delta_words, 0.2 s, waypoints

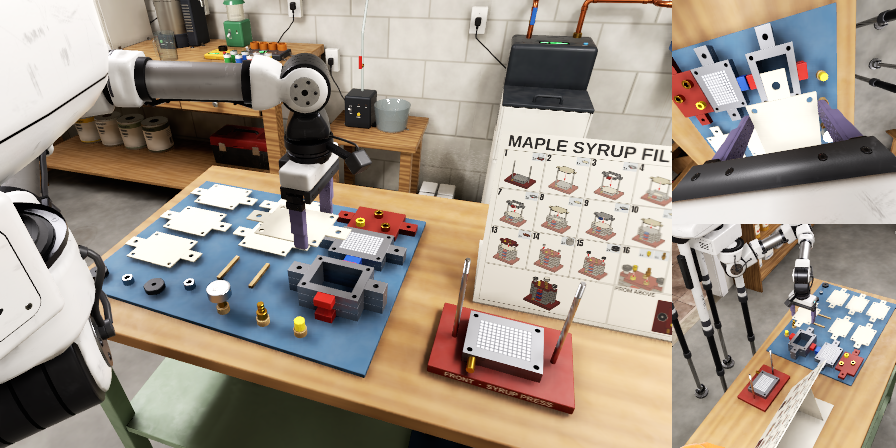R -47 397 578, -1 100 1, -37 1 -93, 89. Base. Camera 567, -2 57 82, 100 3 0

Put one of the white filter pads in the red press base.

R right 46 up 27 near 22 close 8 B500500500
